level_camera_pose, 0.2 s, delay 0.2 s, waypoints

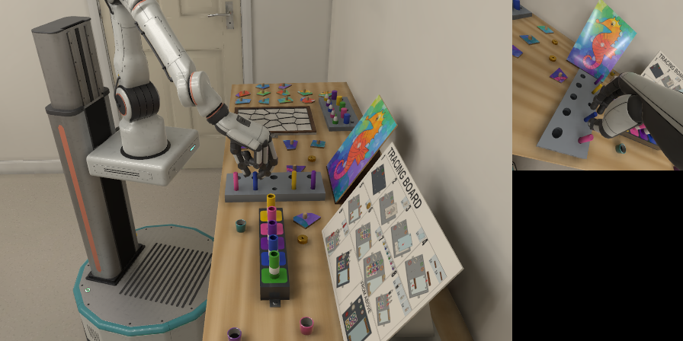R -20 677 1117, 5 100 0, 99 -5 -12, 20, tips 21 46 177, 34 87 178, 9 87 178, -14 57 94, -30 56 84. Base. Camera 766, -1 52 86, 100 2 0
R495669529505600500599495488020t500500500i500500500m500500500r500500500l500500500 B500500500

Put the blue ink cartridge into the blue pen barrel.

R495670529505600499599495487018i500499500m500498500r500500499 B499501500
